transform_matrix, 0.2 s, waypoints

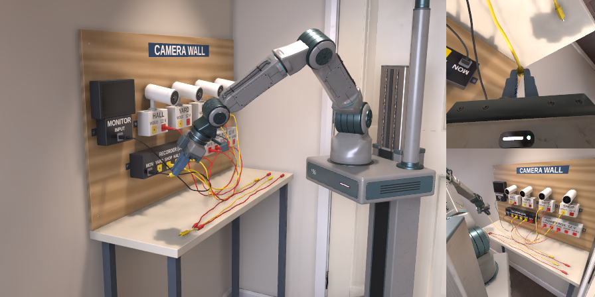R 716 23 195, 48 -31 -82, 10 95 -30, 11. Base. Camera 1076 1418 542, -34 -92 -19, -94 35 0
matrix: -0.872 0.103 0.479 0.716 -0.059 0.948 -0.312 0.023 -0.487 -0.300 -0.820 0.195; gripper: 0.011
base: 0.000 0.000 0.000

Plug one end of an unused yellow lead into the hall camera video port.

matrix: -0.891 0.203 0.405 0.700 -0.001 0.893 -0.450 0.007 -0.454 -0.401 -0.796 0.227; gripper: 0.000
